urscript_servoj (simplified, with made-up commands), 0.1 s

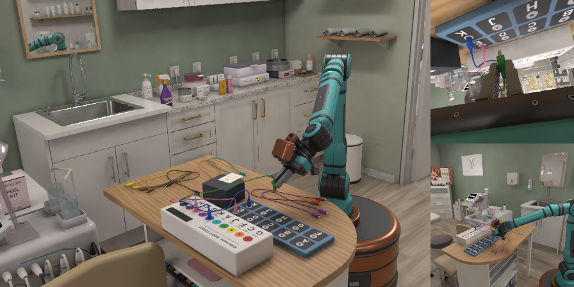R joints -24 0 113 -60 37 79, 755 184 117, 78 -21 -58, 26 96 0, 12. Base. Camera 1858 1048 740, -65 -69 -32, -71 70 -6
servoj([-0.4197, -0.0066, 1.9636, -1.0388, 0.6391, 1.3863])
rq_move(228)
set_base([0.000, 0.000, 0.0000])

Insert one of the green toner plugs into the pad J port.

servoj([-0.4088, 0.0061, 1.9507, -1.0362, 0.6307, 1.3779])
rq_move(255)
